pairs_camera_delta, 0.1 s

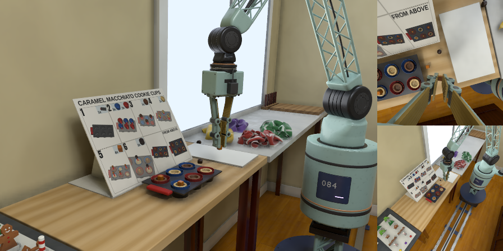R 108 52 1127, -3 98 22, 82 -10 56, 13. Base. Camera 397, 2 -98 -21

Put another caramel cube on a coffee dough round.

position x=-32 y=+5 z=-55 rotation rx=+0.2 ry=-7.8 rz=-1.7 grip=-5 | base forward=+0 left=+0 turn_left=+0.0
